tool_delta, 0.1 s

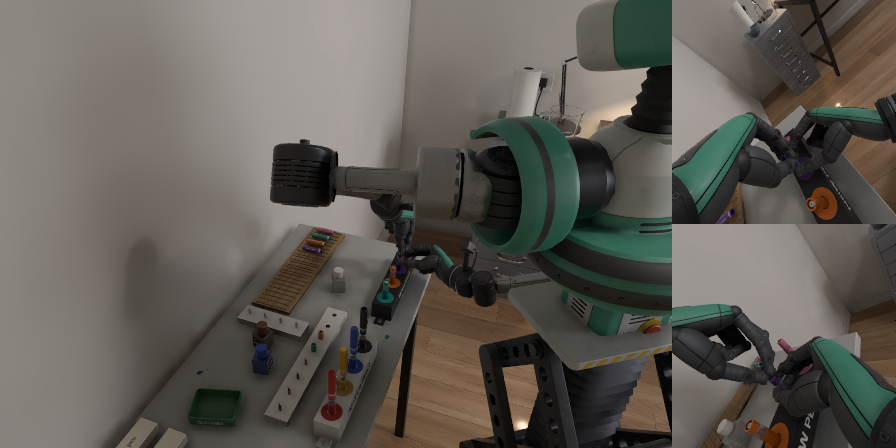R 164 766 1043, -95 21 22, 23 -1 97, 7, tips 15 35 124, 22 57 125, 5 57 125, -10 43 56, -22 42 51. L 161 728 1040, 0 100 -1, -47 -1 -88, 0, tips 17 -41 124, 23 -52 124, 7 -59 125, -10 -40 59, -21 -40 53. Base. Camera 840, 0 54 84, 100 0 0

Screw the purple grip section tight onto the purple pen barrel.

R499499500500500500493t502526489i498484493m500486493r500500500l501500500 L497498499500501526500t498487495i499504498m500508497r500499499l500500499 B500500500
